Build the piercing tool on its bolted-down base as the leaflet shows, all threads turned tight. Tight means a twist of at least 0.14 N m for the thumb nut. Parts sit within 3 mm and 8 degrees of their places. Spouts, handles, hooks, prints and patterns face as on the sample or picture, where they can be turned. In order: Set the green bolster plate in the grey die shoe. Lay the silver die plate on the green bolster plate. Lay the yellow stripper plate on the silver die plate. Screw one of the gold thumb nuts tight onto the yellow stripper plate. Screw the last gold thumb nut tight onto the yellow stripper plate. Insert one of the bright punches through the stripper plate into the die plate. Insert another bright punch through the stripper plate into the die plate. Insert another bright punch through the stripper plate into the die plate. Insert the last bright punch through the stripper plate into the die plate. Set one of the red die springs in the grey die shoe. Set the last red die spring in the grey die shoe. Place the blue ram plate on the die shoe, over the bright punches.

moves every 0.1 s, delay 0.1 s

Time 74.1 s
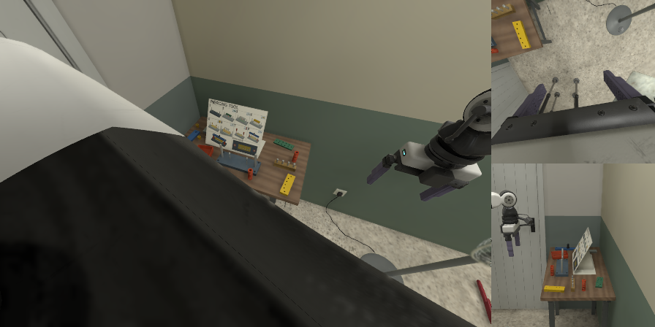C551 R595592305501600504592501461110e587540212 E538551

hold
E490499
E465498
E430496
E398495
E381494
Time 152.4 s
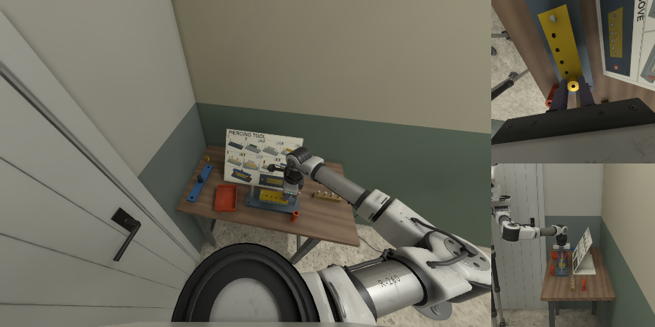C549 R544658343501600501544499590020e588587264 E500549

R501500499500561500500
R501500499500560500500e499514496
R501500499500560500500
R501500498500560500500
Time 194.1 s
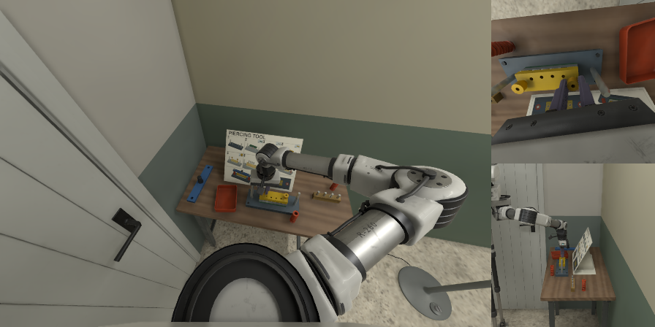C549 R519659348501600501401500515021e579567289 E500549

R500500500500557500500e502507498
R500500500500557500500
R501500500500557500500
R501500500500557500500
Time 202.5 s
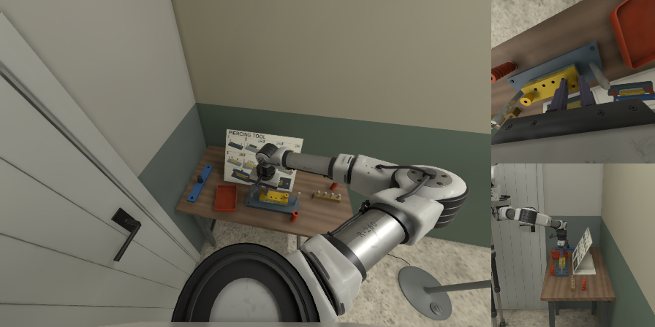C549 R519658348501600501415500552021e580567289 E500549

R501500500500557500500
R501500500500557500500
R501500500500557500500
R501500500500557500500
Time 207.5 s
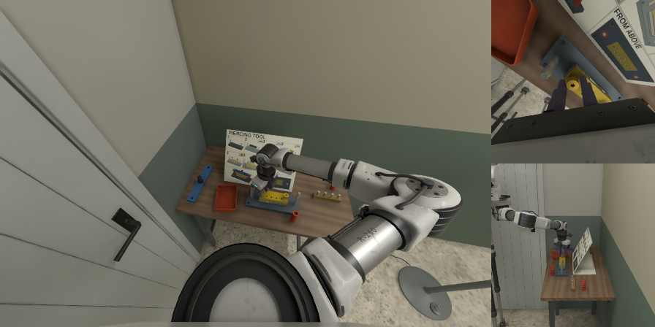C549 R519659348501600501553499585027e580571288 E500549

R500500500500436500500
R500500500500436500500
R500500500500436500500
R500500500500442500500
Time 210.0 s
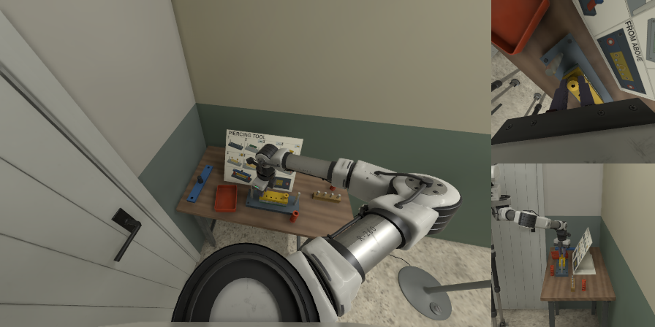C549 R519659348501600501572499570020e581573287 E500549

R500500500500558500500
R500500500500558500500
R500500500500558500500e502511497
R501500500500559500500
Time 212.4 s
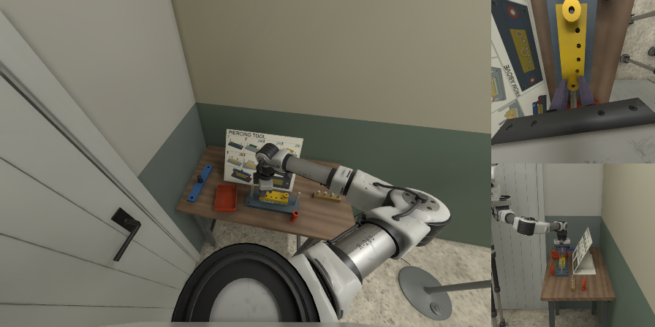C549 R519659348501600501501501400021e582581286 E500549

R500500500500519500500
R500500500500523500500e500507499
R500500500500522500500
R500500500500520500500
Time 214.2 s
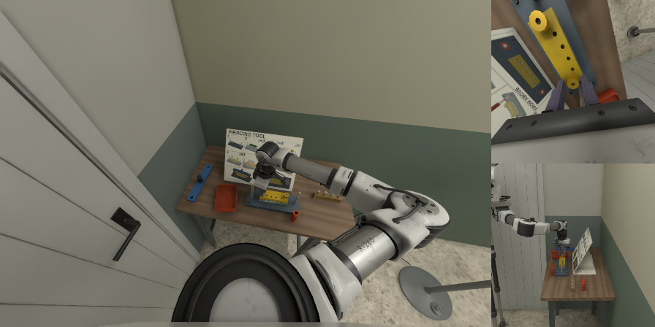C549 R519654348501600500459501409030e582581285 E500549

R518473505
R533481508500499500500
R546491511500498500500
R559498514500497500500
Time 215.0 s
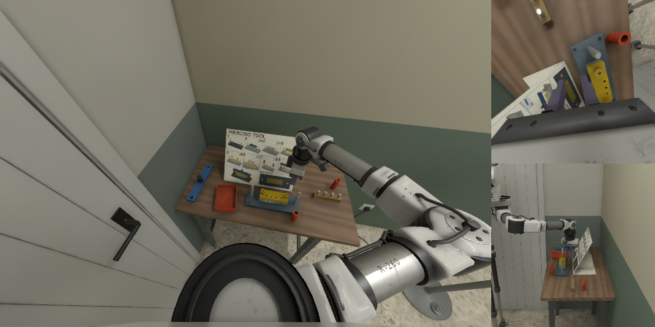C549 R558647356500600500465500406030e587577271 E500549

R563501501501497500500
R552503495
R540508492500498499500
R527519493
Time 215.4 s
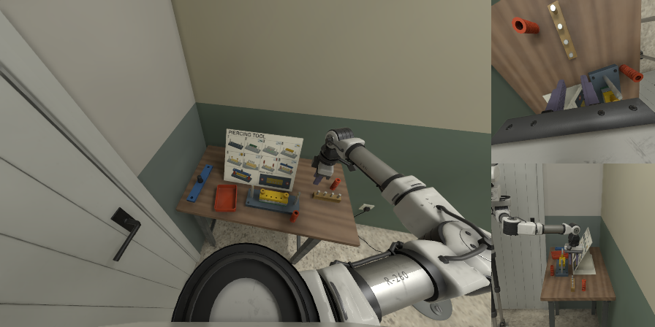C548 R580648355500600501468501405030e588577265 E500549

R520528494
R511528497
R504522498
R500512500
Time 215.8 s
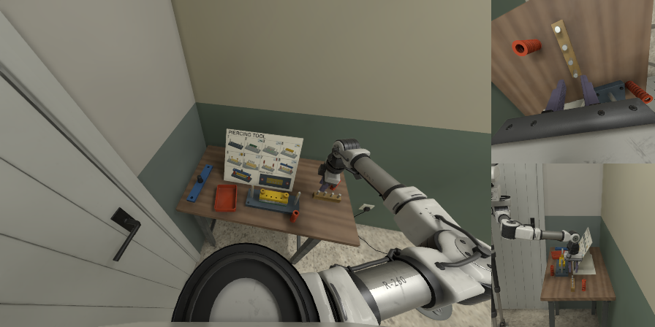C549 R585657353500600501468501405030e588581264 E500549

R500505500500500500500
hold
hold
hold
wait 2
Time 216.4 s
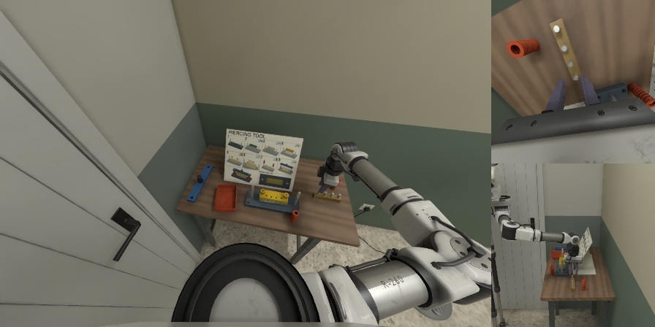C549 R585659353500600501468501405030e588583264 E500549

R501504498500500500497
R501509495
R501515495
R501516498
R501514499
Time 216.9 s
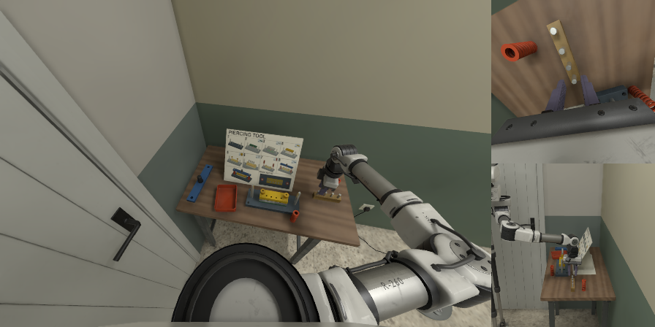C548 R586663352500600501468501405030e588584263 E500549

R500510499
hold
hold
hold
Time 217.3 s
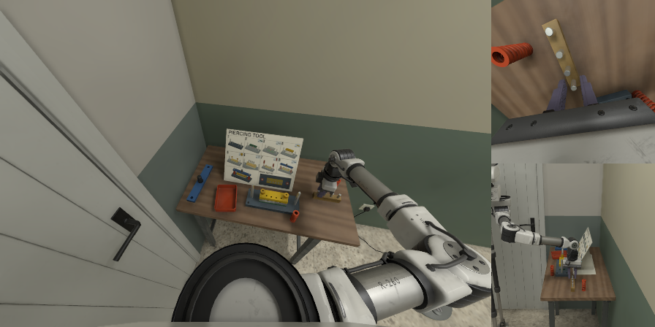C549 R586667351500600501468501405027e588587263 E500549

R500500501500500500474
hold
hold
hold
hold
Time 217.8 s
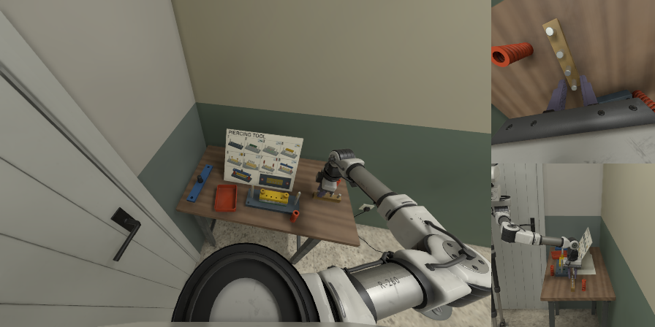C549 R586667352500600501468501405027e588587264 E500549

hold
hold
hold
R500497500
R500491500
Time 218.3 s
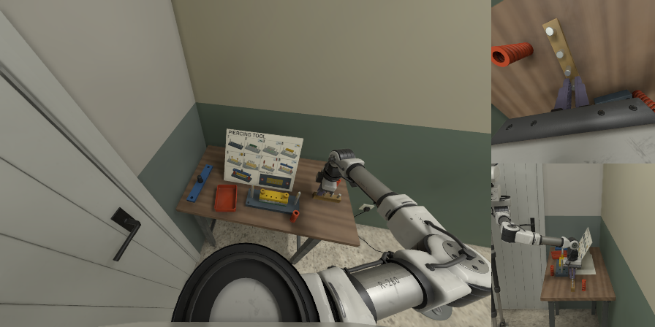C549 R586667352500600501468501405009e588586264 E500549

R500479500
R499467500
R496460500e502482495
R490461502e501483497
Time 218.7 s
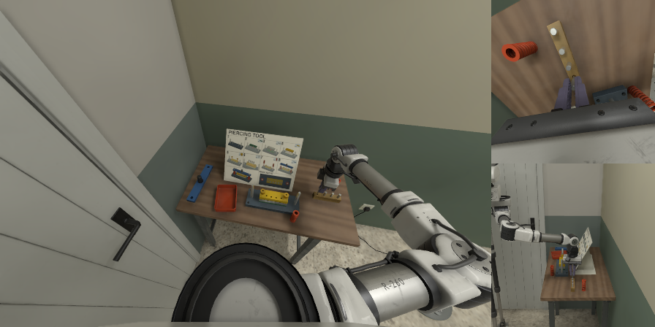C549 R585657352501600501468501405009e589580262 E500549

R483468503500499500500
R476474506
R467485507500498500500
R459491508499497500500
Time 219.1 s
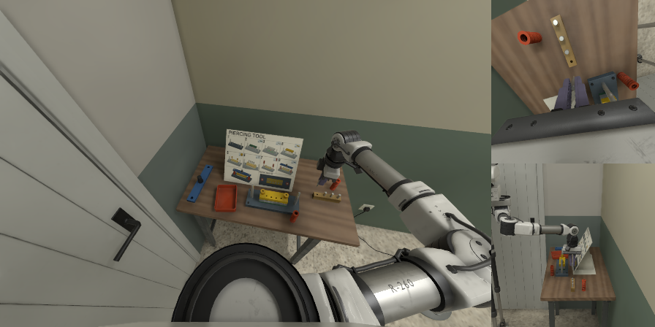C548 R578645354501600501469502405009e588576264 E500549

R451496506499497500500
R445499502500497500500
R441500496500496501500
R439500490500496501500
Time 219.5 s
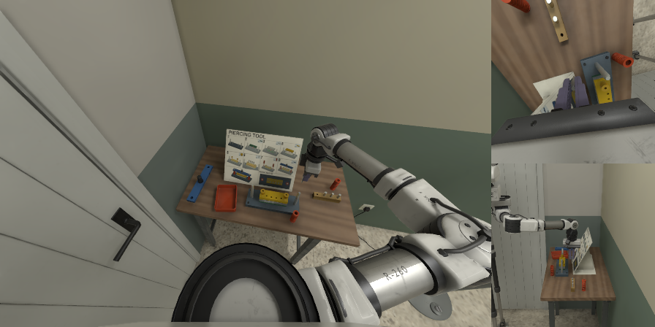C549 R558644355501600501473501404009e587574271 E500549

R440499484500496500500e496502513
R441500479500497500500
R448503479500497501500
R458507483500497501500
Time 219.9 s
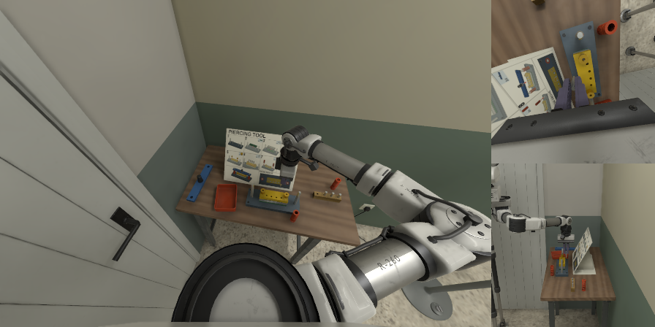C549 R534643349501600501478501402009e585573276 E500549

R472512489
R485515494
R495513498
hold
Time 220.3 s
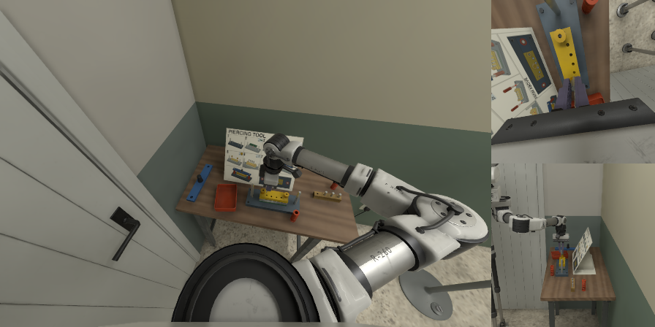C549 R524647345500600501480501402009e584575279 E500549

hold
hold
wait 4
R501501500
R502502499
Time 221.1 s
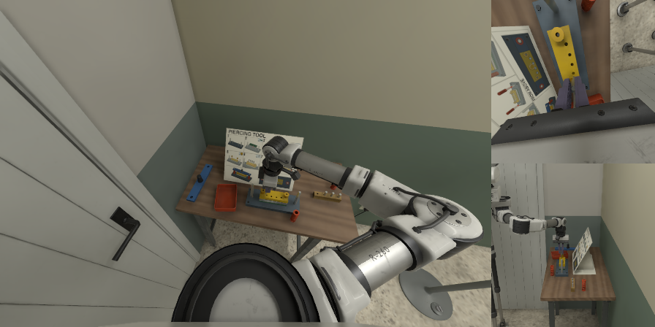C549 R523648345500600501480501402009e584576279 E500549

R502502499
R502502499
R502503500
R502505500
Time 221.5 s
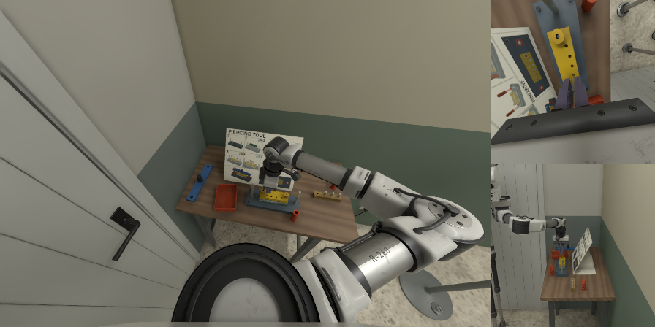C549 R524649345500600501480501402009e585577278 E500549

R501505500
R500505500
R499506500
R499506500
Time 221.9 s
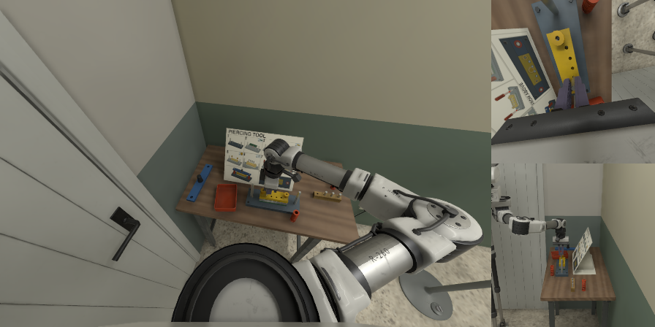C549 R525651345500600501480501402009e585578278 E500549

R500506500
R500506500
R500506500
R500506500
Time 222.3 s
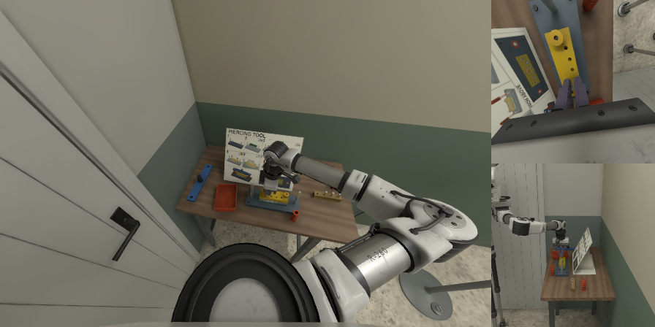C549 R525654344500600501480501402009e585579278 E500549

R500505500
R500505500
R500506500
R500506500
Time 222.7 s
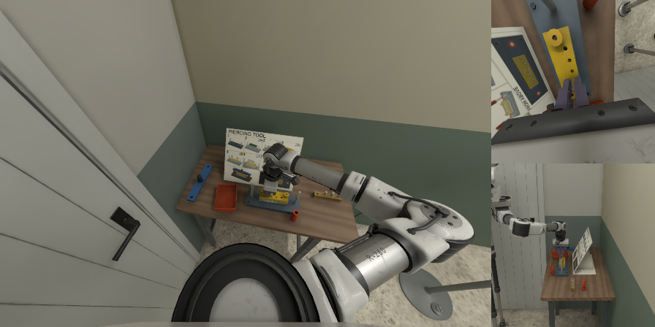C549 R525656345500600501480501402009e584580279 E500549

R500500500
hold
hold
hold
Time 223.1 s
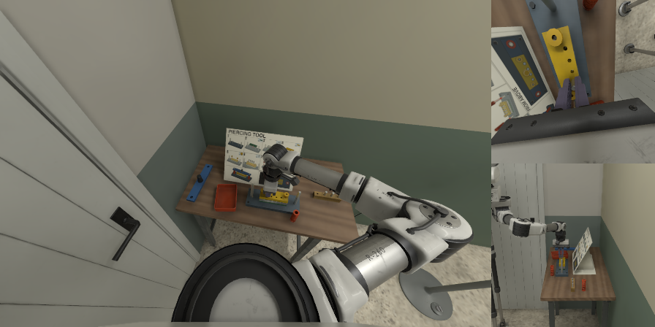C548 R525656345500600501480501402009e584580279 E500549

hold
hold
R500500500500500500518
hold
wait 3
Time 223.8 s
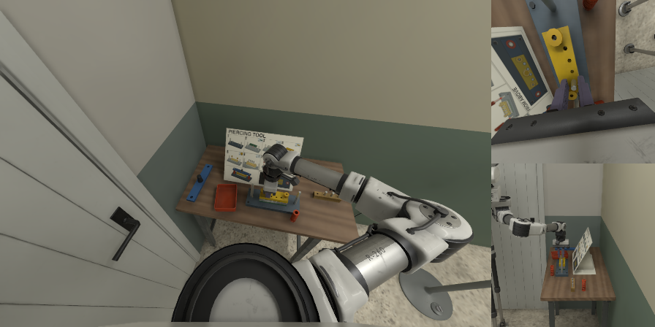C549 R525656345500600501480501402027e584580279 E500549

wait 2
R501492500
R502482500
R510478504
R522481510
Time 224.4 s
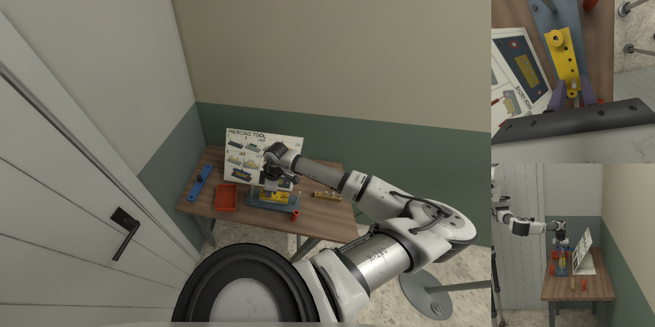C549 R525652345500600501480501402027e585577278 E500549

R541488518499500500500
R556494524
R566499527
R569501528
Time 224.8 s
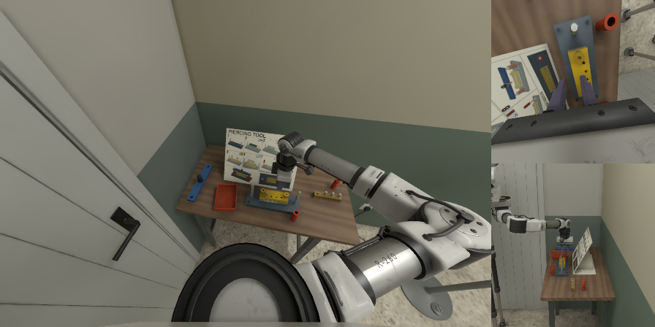C548 R539648351500600500481500402027e586575274 E500549

R568501526
R564501523
R558501514
R551501504e502505494
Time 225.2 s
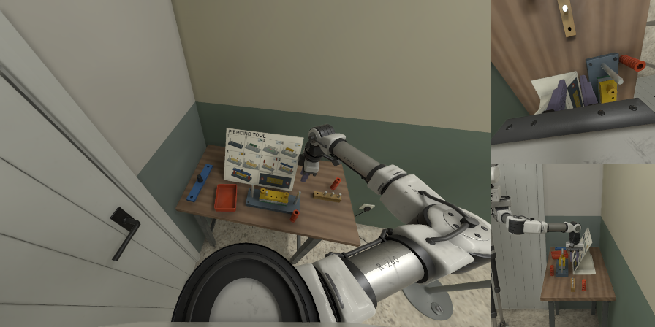C549 R566648361500600500481500402027e586575274 E500549

R542501491
R534502482
R527510478501500499500
R520520479
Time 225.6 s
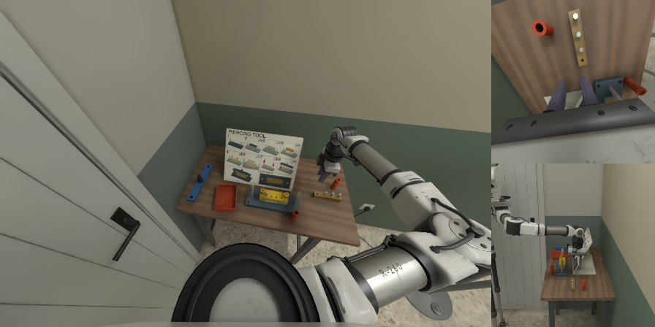C549 R586649357500600500480500402027e588577266 E500549

R512525485
R506524492
R502515498500500500500
hold
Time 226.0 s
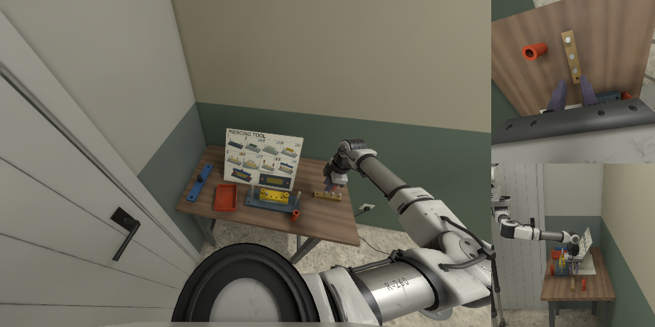C549 R590657352501600501481501402027e589581263 E500549

R500501500
hold
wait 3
R500505498
R501510496
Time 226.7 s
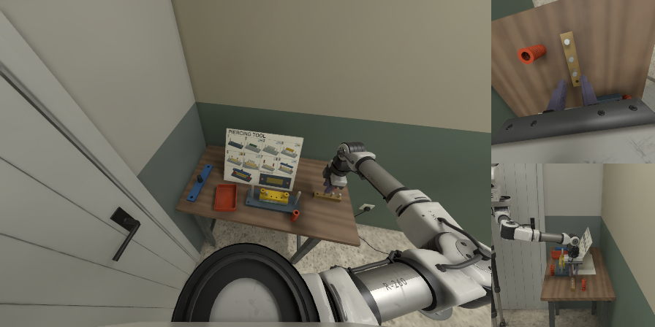C549 R591659352501600501481501402027e589582263 E500549

R501516496
R501517498
R500515500
R500510500
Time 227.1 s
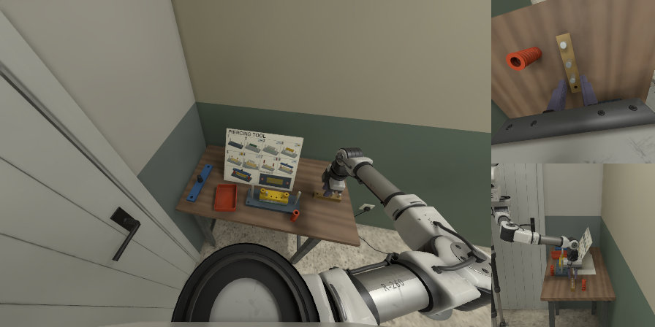C549 R591665351501600501481501402027e588584262 E500549

hold
hold
hold
R500500500500500500473
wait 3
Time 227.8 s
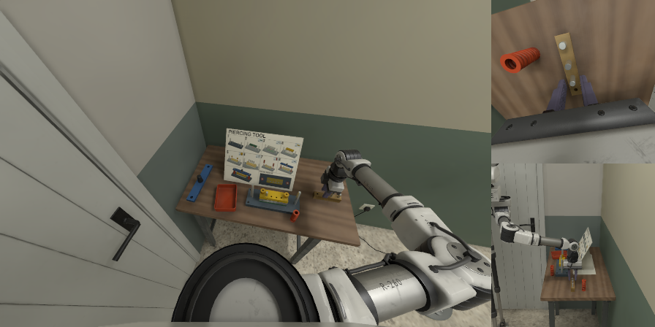C549 R591666351500600501481501402027e588586263 E500549

hold
hold
hold
hold
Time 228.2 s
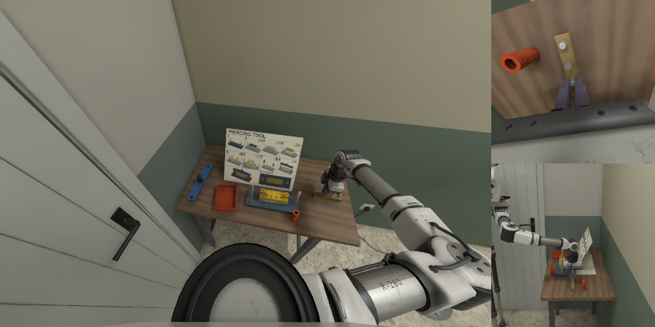C549 R591666351500600501481501402009e588586263 E500549

R500496500
R500491500
R500477500
R500461500
R499448501
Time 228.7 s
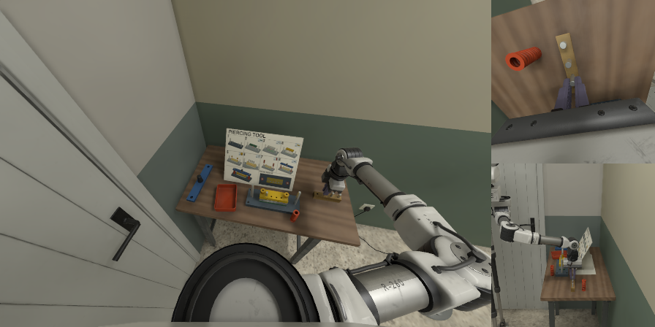C549 R591663351500600501481501402009e588583262 E500549

R496444501
R491448502
R486456503e499481500
R479467505
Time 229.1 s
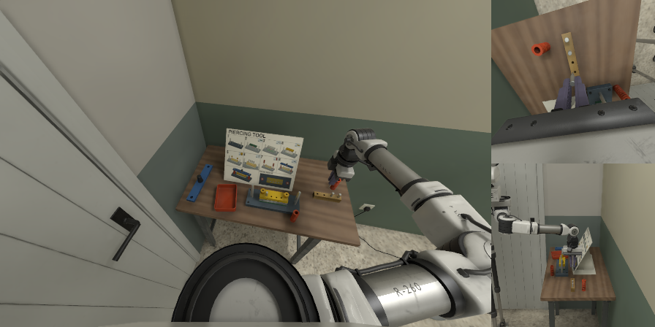C549 R589641351501600501481501402009e589572261 E500549

R472478506
R462487506
R451495504
R443499499
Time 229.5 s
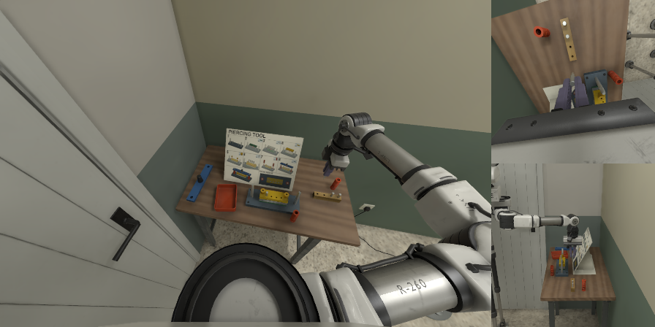C549 R576631354501600501481501402009e588567264 E500549

R438500491
R440501483
R447503479
R457509480
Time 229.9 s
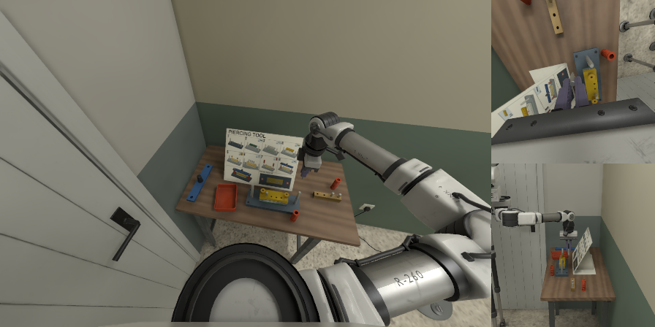C549 R554631351501600501481501402009e587565266 E500549

R465516483e500509504
R474525487
R482534491
R489535494
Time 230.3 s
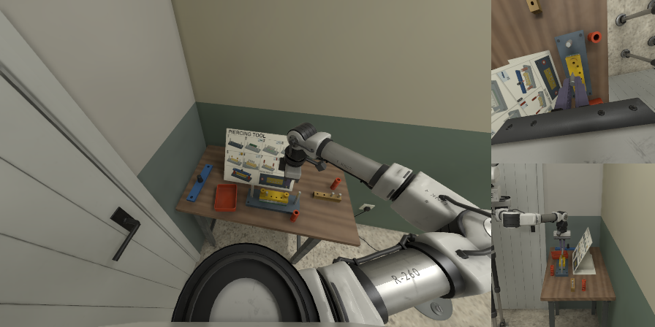C549 R539637344500600501481501402009e587567267 E500549

R494528497
R498516499
R500507500
hold
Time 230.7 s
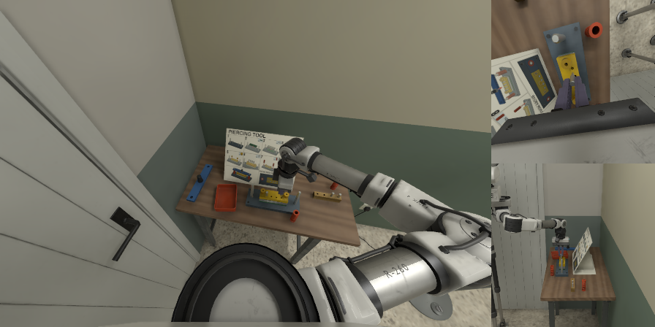C549 R536648342500600501481501402009e587573269 E500549

hold
hold
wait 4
R502501499
R503502499
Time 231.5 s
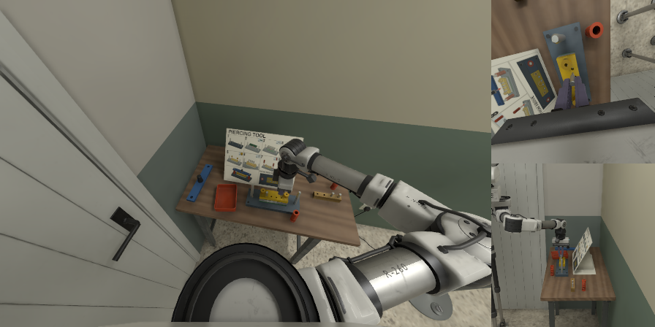C549 R537649342500600501481501402009e587573269 E500549

R504503498
R503504499
R501505499
R500505500
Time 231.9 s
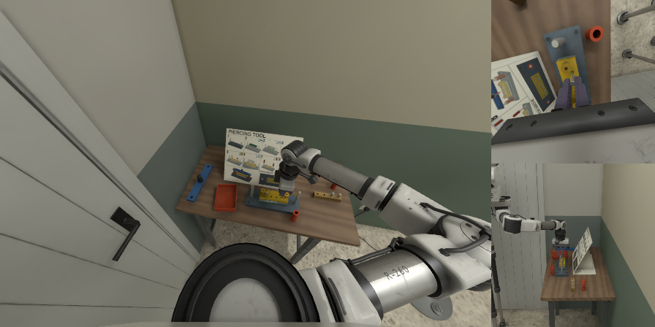C548 R538650342500600501481501402009e588574268 E500549

R500505500
R500506500
R500506500
R500506500
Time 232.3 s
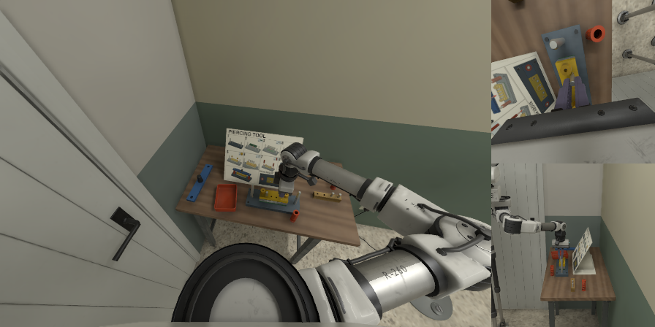C549 R538652342500600501481501402009e588575268 E500549

R500505500
R500506500
R500506500
R500506500
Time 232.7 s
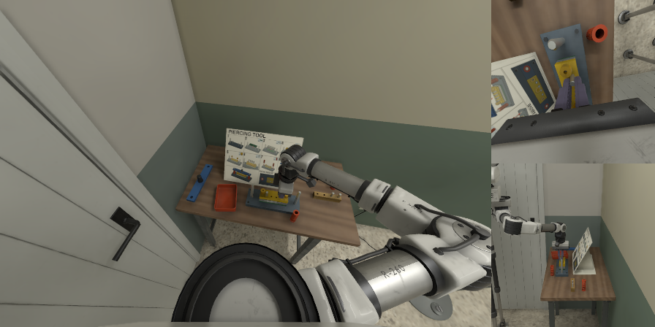C549 R538655342500600501481501402009e588576268 E500549

R500505500
R500506500
R500506500
R500505500
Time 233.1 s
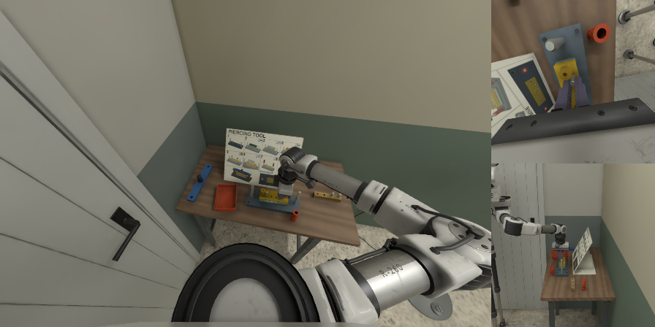C548 R538657342500600501481501402009e587577269 E500549

R500500500
hold
hold
hold
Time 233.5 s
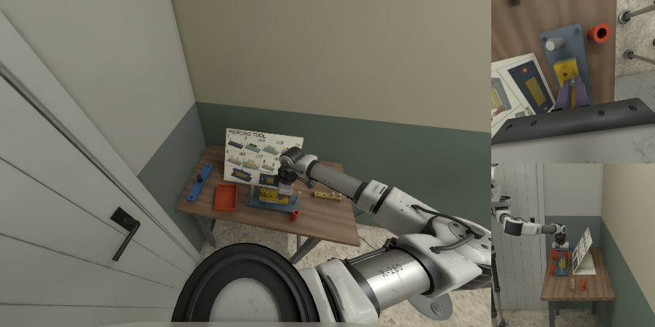C549 R538657342500600501481501402009e587577269 E500549

hold
hold
R500500500500500500518
hold
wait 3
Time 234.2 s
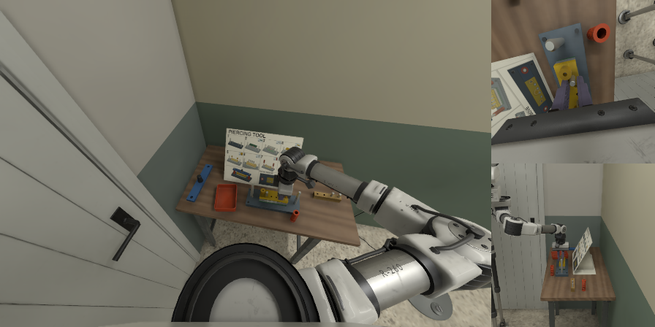C549 R538657342500600501481501402023e587577269 E500549

hold
R500495500
R500486500
R503475500
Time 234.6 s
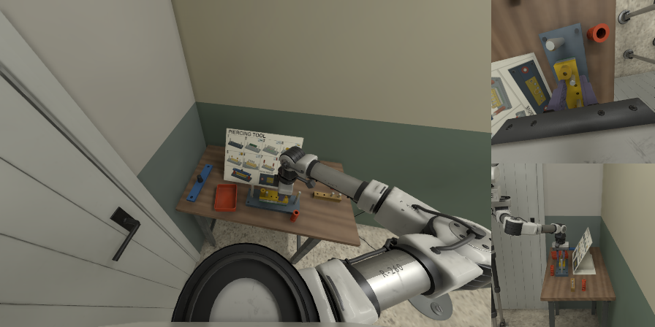C549 R538656342500600501481501402027e587577269 E500549

R507466501
R514465502
R522470503
R532479505
